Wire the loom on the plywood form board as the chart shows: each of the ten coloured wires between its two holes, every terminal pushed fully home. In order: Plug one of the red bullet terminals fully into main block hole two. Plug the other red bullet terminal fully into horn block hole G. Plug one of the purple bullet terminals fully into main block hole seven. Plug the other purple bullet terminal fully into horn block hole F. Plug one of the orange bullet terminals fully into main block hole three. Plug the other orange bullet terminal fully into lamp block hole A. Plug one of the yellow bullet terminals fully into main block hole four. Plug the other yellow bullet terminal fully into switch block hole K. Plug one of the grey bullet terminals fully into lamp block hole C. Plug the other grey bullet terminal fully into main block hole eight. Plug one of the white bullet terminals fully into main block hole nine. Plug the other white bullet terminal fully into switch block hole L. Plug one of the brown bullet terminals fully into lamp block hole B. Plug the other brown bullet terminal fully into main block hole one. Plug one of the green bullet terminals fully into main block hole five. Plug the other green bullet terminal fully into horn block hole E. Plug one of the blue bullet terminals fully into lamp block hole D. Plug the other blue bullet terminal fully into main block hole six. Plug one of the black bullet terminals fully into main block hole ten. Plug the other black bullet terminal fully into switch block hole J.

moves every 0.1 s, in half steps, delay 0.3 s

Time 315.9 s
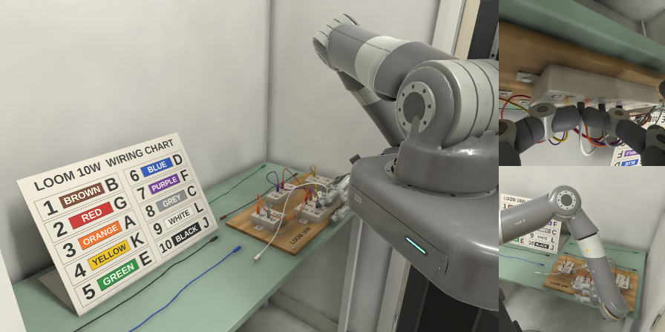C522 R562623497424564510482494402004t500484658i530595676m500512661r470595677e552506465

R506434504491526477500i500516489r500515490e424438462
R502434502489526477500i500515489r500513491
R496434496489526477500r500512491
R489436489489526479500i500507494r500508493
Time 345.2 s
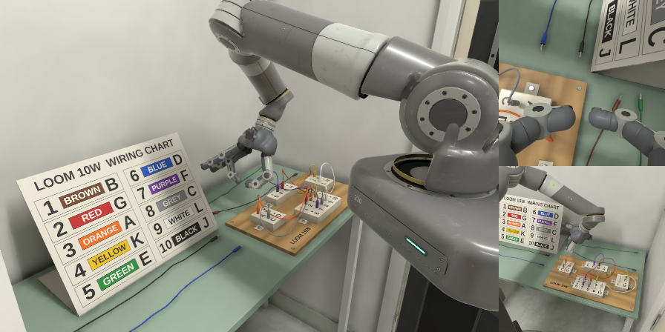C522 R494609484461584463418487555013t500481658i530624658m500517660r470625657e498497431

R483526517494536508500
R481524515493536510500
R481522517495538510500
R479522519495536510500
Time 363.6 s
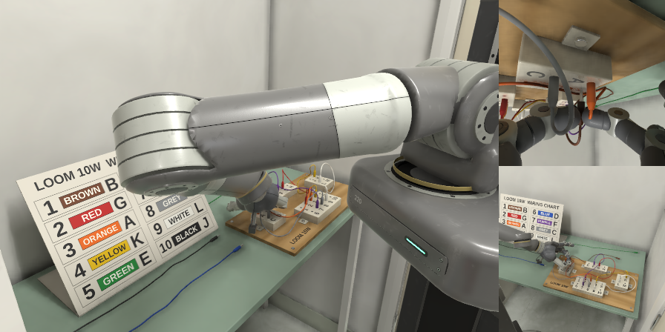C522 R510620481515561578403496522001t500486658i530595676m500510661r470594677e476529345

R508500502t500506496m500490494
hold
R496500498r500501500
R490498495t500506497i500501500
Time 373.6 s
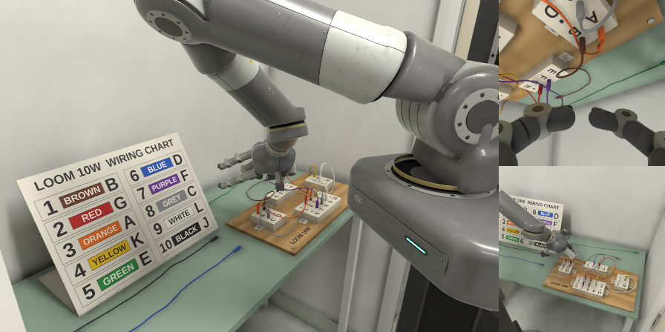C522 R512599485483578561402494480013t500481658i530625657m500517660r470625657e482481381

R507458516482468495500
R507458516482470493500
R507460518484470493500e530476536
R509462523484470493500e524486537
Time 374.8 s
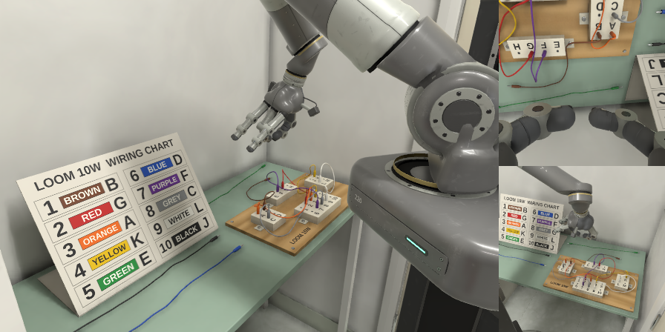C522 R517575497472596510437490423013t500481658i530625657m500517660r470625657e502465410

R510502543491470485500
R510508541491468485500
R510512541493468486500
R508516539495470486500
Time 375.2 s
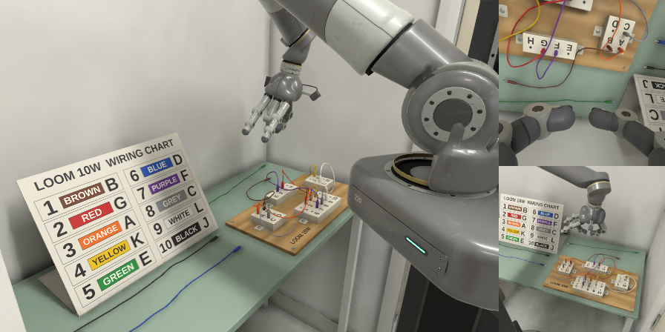C522 R519573506482598496456488411013t500481658i530625657m500517660r470625657e504472422

R504520536495470484500
R502524536495468484500
R502526536497468484500
R502528534499468484500
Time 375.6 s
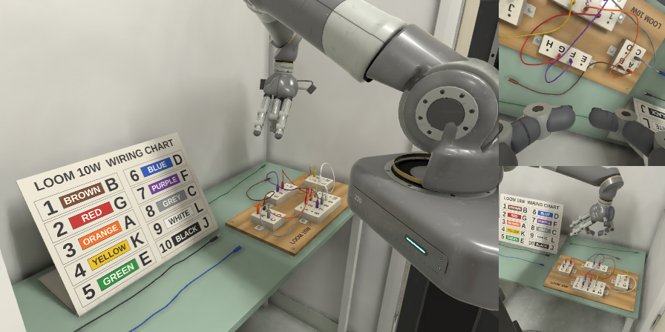C522 R522576514495599487477487404013t500481658i530625657m500517660r470625657e506481431

R500528530499468484500
R498530530499468484500
R498532530501468484500
R498534528503468482500
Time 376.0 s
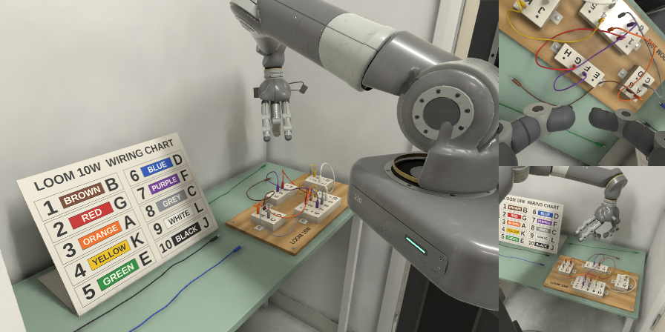C522 R522582522511598485500485401013t500481658i530625657m500517660r470625657e505492437

R497534526503468482500
R495536524505468484500
R495536524505468484500
R495536522505468482500
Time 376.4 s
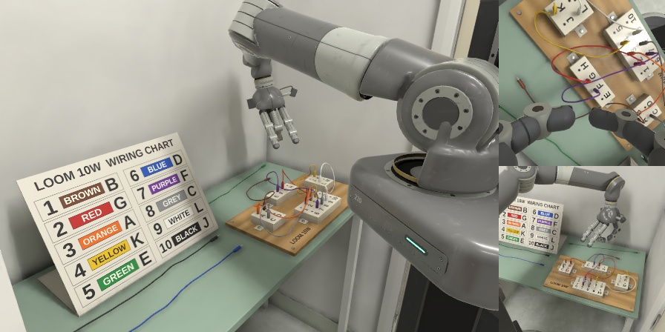C522 R522589529527596490522483404013t500481658i530625657m500517660r470625657e503503439

R493536522507466484500
R491536522509466484500
R493536520509468484500
R491538518511468485500
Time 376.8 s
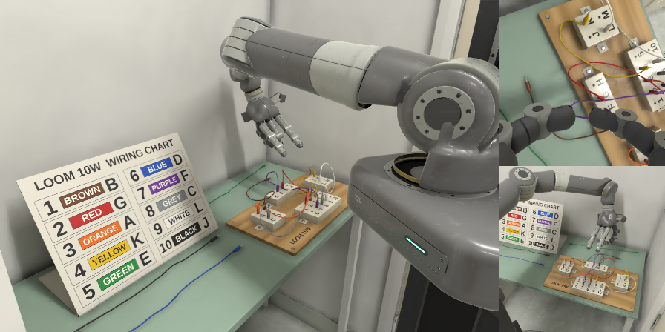C522 R521597534540592501543482412013t500481658i530625657m500517660r470625657e499513437

R491538518511468485500
R491538518511466487500
R491538516513466487500
R489538515513468487500
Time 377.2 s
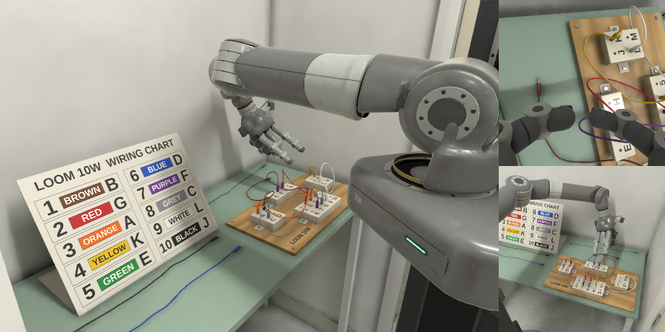C522 R520605539548586517562481424013t500481658i530625657m500517660r470625657e493522431

R487538513513468489500e475554454
R487538513515466489500e475554450
R489538513515470491500
R487536511510478495500
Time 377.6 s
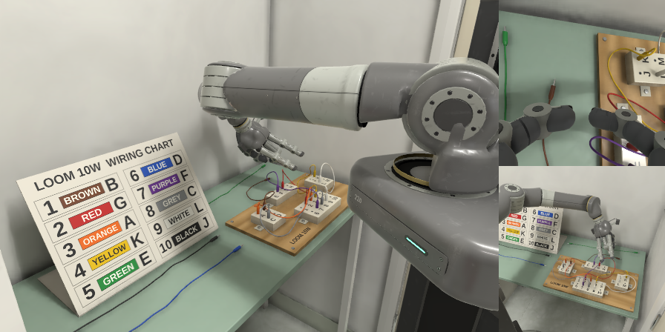C522 R517613543550579536577479440013t500481658i530625657m500517660r470625657e488533422

R491530510508486496500
R496516504
hold
hold
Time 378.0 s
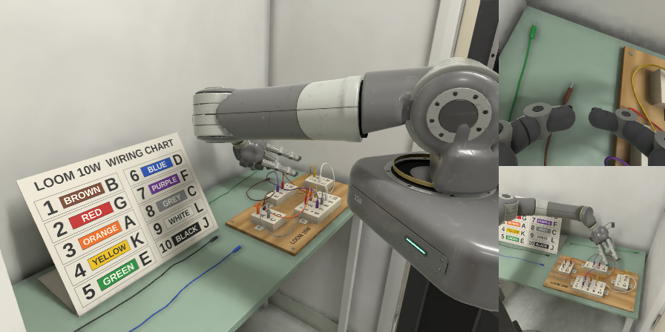C522 R514621546545572552586478455013t500481658i530625657m500517660r470625657e486541416

R500500500
R500496500
R500486500
R502474502
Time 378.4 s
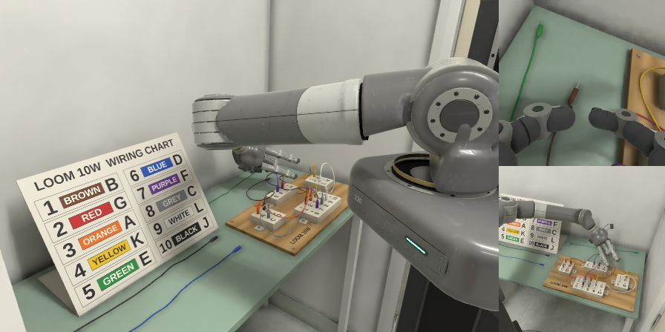C522 R514622547545571554587479456013t500481658i530625657m500517660r470625657e485542416

R504460508500502502500
R509462519502504504500
R516480531504506506500
R516506535504506506500
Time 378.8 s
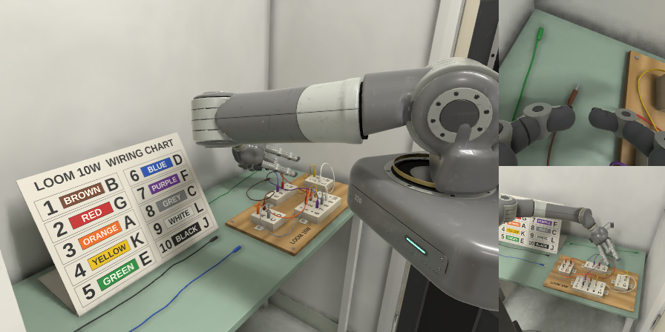C522 R514619547545572554587479455013t500481658i530625657m500517660r470625657e485538416

R512534527502506504500
R507554514
R502564504502500502500
R500564500
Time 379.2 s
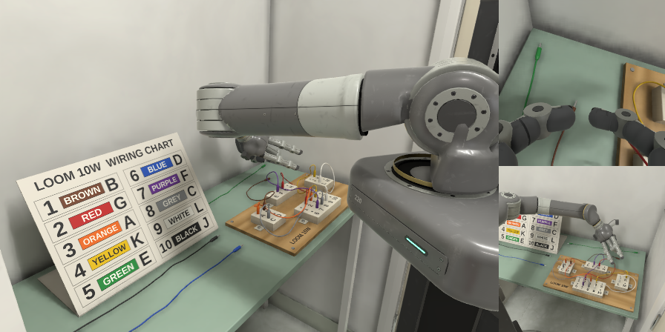C522 R517616554544572553586483451013t500481658i530625657m500517660r470625657e489539423

R500556498
R500540500
R500528500
R500524496r500499501
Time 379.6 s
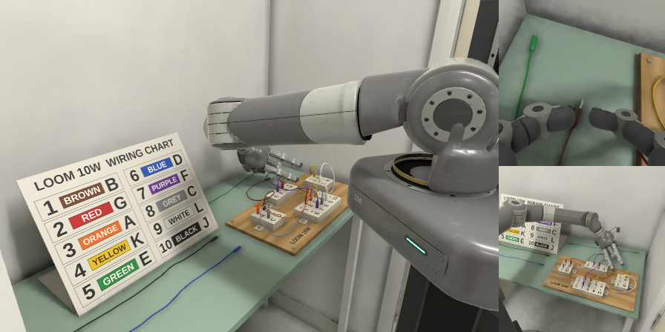C522 R517630555544572553585484450013t500481658i530625657m500517660r470625657e493548425

R500518494r500498502
R500516494r500497503
hold
Rr500496504
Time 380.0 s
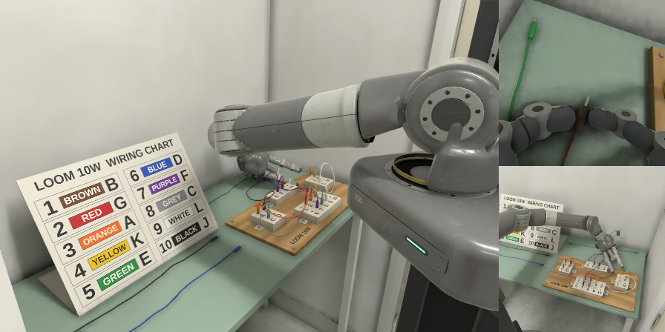C522 R517634555545573552586482452013t500481658i530625657m500517660r470627655e495549427

hold
Rt500499501
Rt500504500m500495500r500497503
Rr500498502
Rt500504500m500495500
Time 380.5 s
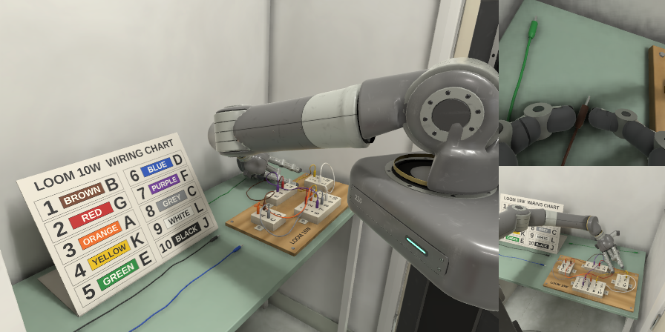C522 R517634555545572552586482452013t500481657i530625657m500517660r470627655e495550427

Rt500504500m500495500r500498502
Rm500495500
Rt500504500m500495500
Rt500502499i500499501m500495498r500497503
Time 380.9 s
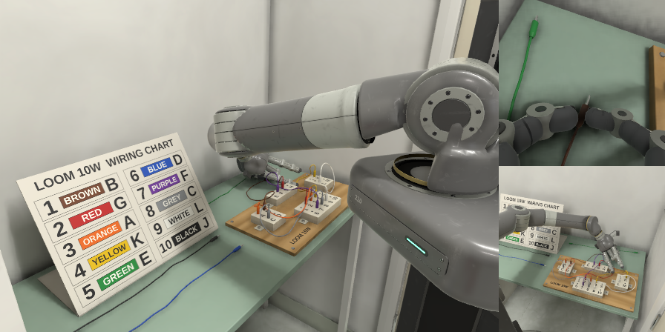C522 R517634555545572553586482452005t500484657i530625657m500513660r470627655e495550427

Rt500506497i500493506m500490494r500493506
Rt500509495m500484490r500490508
Ri500492506r500491508
Ri500492506r500493506
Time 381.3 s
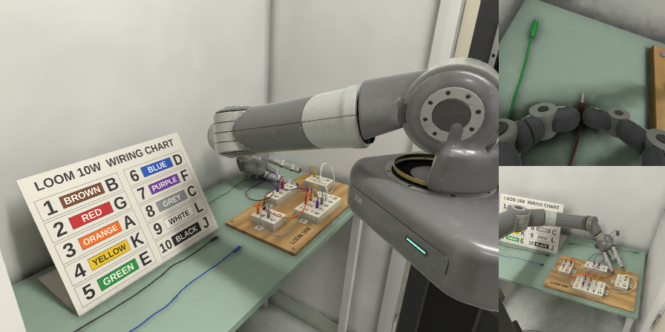C522 R517634555545572553586482452002t500486658i530624657m500511661r470627655e494550427

R502510496i500492506
R502506496i500492505r500493506
R500498496i500492505
R500490496i500492505r500493506
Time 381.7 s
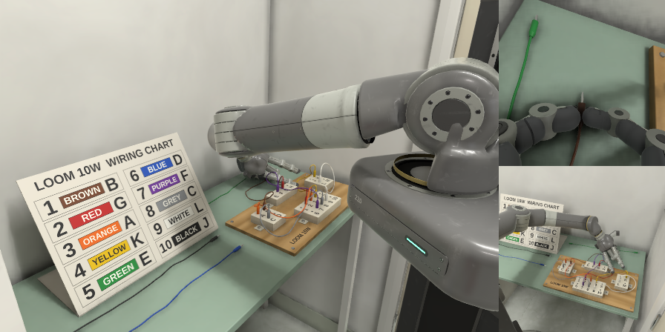C522 R517634555545572552586481452001t500486658i530615665m500511661r470627655e495550427

R500482496t500509495i500492505r500493506
R498476498i500492505r500493506
R498470502i500493504r500492506
R500470504t500508496m500486491r500492506
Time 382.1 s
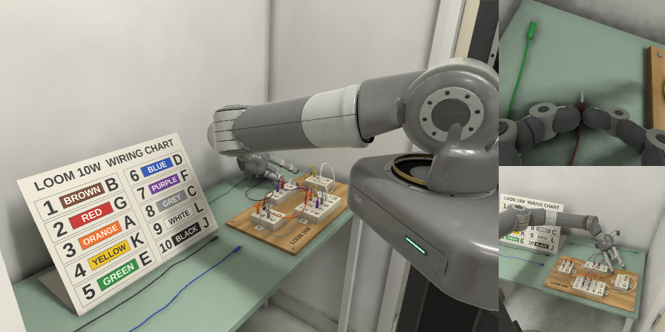C522 R518632555545573552586482451001t500486658i530605671m500511661r470623658e493548426

R500476504t500505497i500497501m500490494r500492506
R502486502t500504498m500492495r500492505
R500494500i500498500r500492505
Ri500498501r500492505
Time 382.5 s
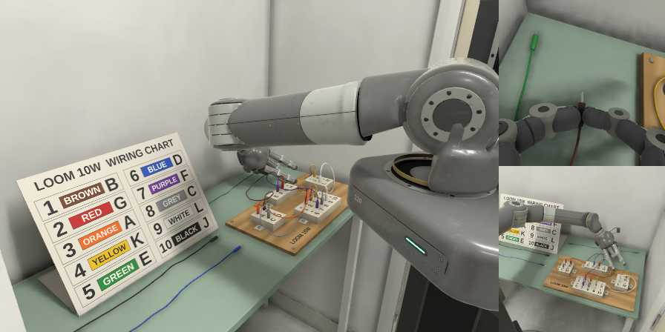C522 R517626555544573553586485451001t500486658i530598675m500511661r470614665e492544425

Rr500492505
Rr500492505
R500486500496504504500t500505497m500491494r500495503
R502458498483510513500m500490494
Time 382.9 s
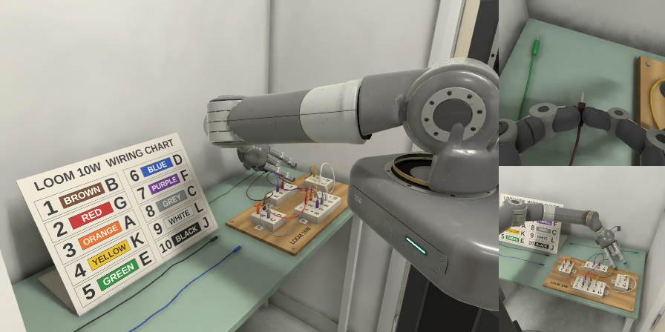C522 R517625555544572553586485450001t500486658i530595676m500511661r470605671e491544425

R504430494475514521500t500506497
R507408488473514522500m500488493
R509400476473514522500t500508496m500486492
R512400467473514524500t500509495m500485490
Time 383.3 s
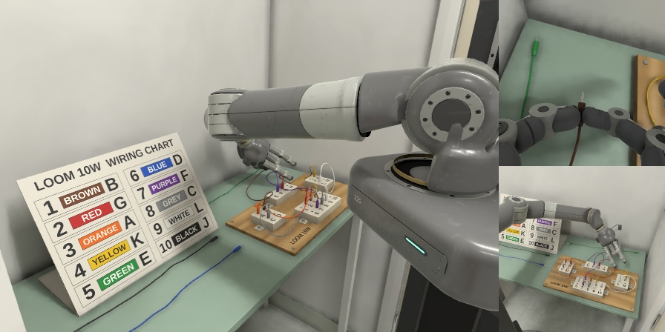C522 R517619555542579545584486448001t500486658i530594677m500511661r470599675e493533430

R517406457473514524500t500510494m500483489
R521412449473514524500t500511494m500481488
R524420437475514525500
R528428427474514527500
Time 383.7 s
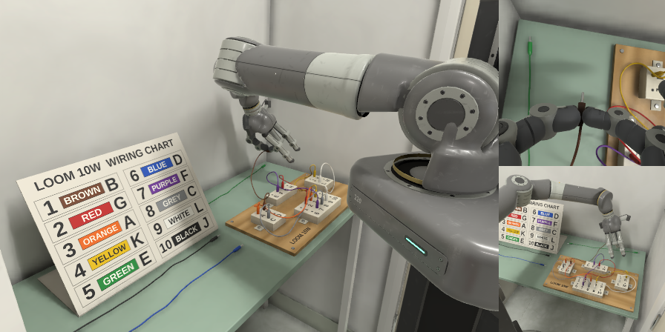C522 R519599549530592525580490442001t500486658i530594677m500511661r470599675e498509435

R531438420472514526500t500511493
R533450414472514526500
R535466410474512527500
R536482404476512527500
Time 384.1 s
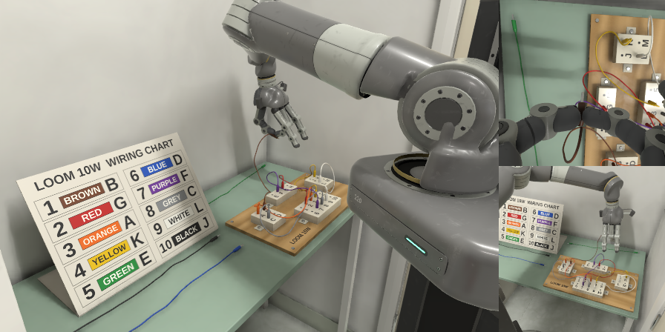C522 R524582534514599506576493435001t500486658i530594677m500511662r470599675e505489435

R536498402476512529500
R536516404476512529500
R535536410476510529500
R531554418476510529500
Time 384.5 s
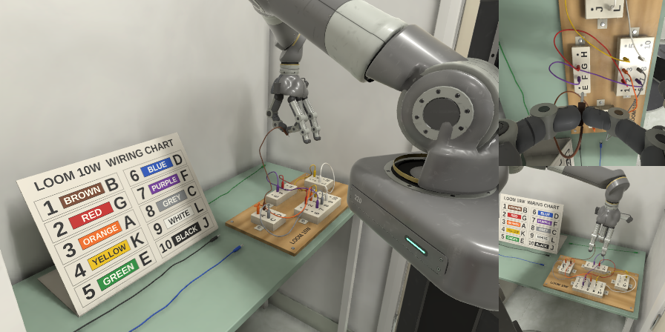C522 R532576514494599488571496429001t500486658i530594677m500511662r470599675e512474432

R526570429476510529500
R521584445478512531500
R516592459480512531500
R512590473482510531500
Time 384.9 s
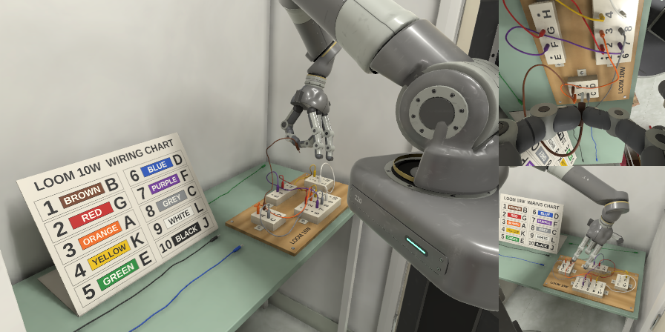C522 R538585495471592474565499424001t500486658i530594677m500511662r470599675e522472438

R507582482484508531500
R505570490484510531500
R504550496487508523500
R502522500493504512500
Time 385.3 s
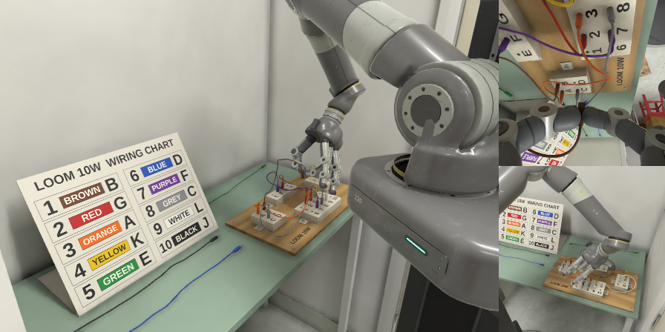C522 R541604487449578464559502419001t500486658i530594677m500511662r470599675e535486454

Rt500510494m500483488
Rt500507496i500499500m500487492r500499500
Rt500506497m500489494
R502506500
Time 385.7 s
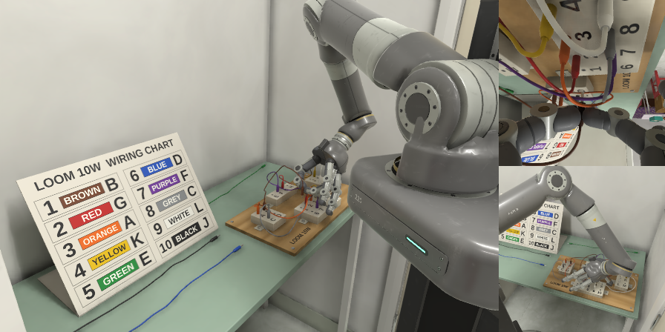C522 R541613486437567461556503417001t500486658i530594677m500511662r470599675e544494460

R500516500500500498500i500501500r500498500
R500524500498502496500r500498501
R500526500
R500524500498500498500
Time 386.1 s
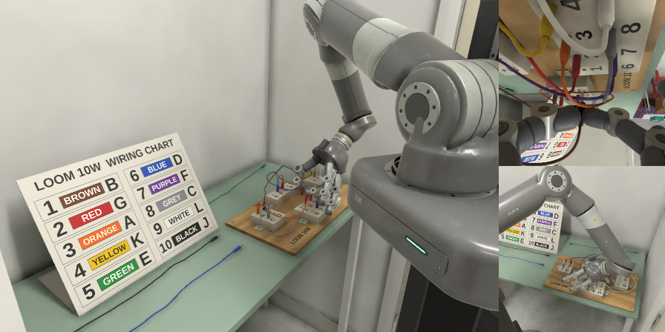C522 R541614486437567461555503417001t500486658i530593677m500511662r470597675e544495460

R500518500
R500510500
R500506500
R500506500
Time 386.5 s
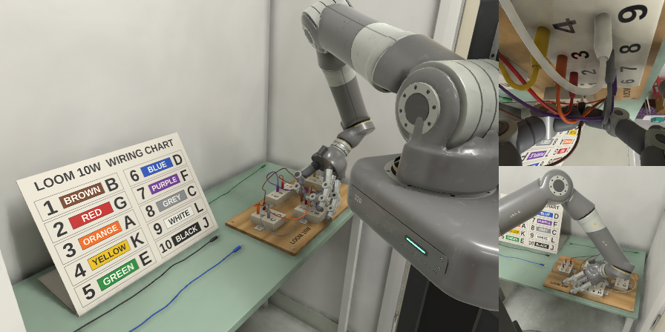C522 R541619486439568460555501417001t500486658i530594677m500511662r470596676e543499461

R500506500
hold
hold
R500500500
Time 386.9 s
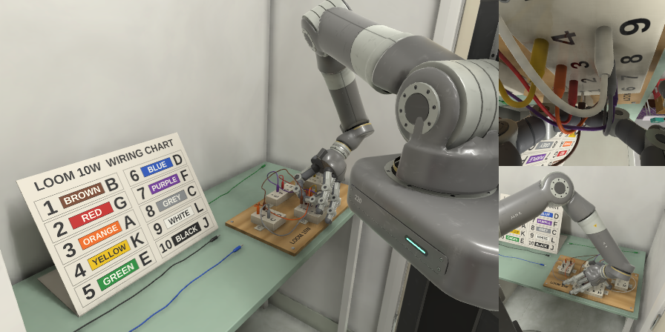C522 R541621486439568460555501417001t500486658i530594677m500511662r470596676e544500461

hold
hold
R500502500t500507496i500502499m500488493r500500499
R500504500t500511493i500503498m500482488r500502499
R500504500t500512492i500502499m500480486r500501499
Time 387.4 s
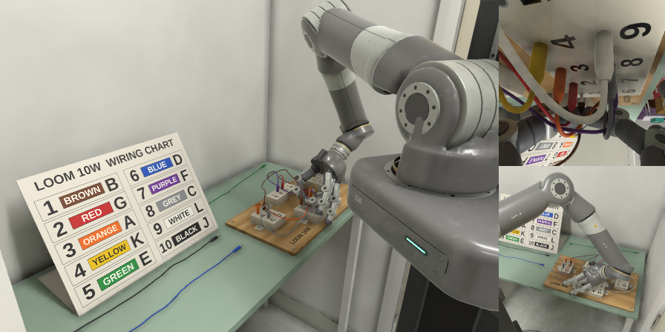C522 R541621486439568460555501417001t500486659i530594677m500510662r470596676e544500461

R500506500t500514492m500478485
R498506498t500516489i500499500m500474481r500499500
R498506498t500518488m500471478
R500506500t500520485m500468474r500499501
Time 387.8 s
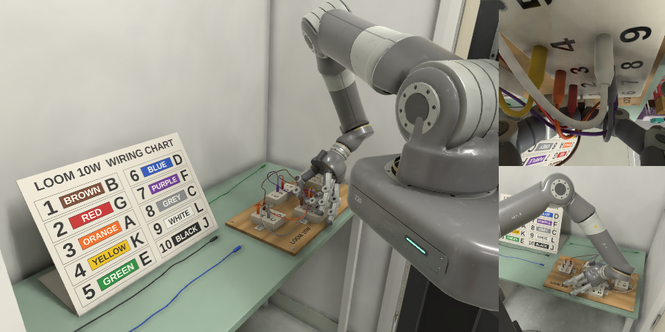C522 R541622486439568460555501417001t500486659i530597676m500511662r470596675e544501462

R500506500t500522484i500499500m500465471
R498508498t500524482m500462467
R498508498
R500508498r500499500
